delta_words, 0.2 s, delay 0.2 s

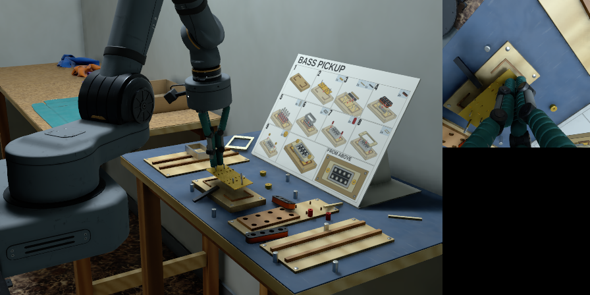R -16 428 1228, 8 99 8, -49 -3 87, 3. Base. Camera 493, 0 31 95, 100 1 0

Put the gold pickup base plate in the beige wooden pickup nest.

R down 7 near 1 tipaway 0 close 2 B500500500
